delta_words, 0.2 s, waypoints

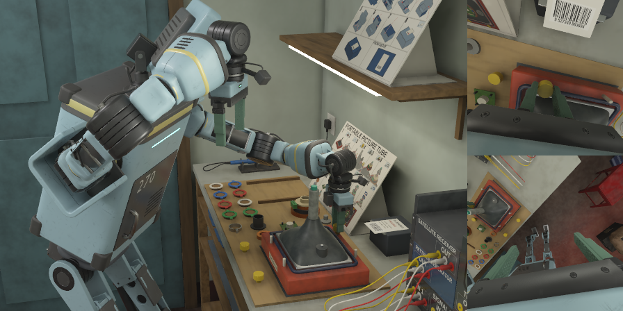R -14 400 1251, 0 100 0, -34 0 -94, 110. L 306 835 1643, 0 100 -1, 21 -1 -98, 29. Base. Camera 926, -1 34 94, 100 2 0

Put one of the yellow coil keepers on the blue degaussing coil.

R right 0 L left 1 down 2 close 29
